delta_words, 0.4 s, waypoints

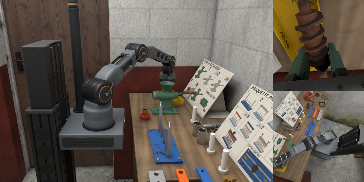R 208 474 1454, -1 100 0, -98 -1 -20, 36. Base. Camera 1366, 0 32 95, 100 -1 0

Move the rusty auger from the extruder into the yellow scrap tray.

R right 34 down 53 away 7 cw 1 close 36 B500500500
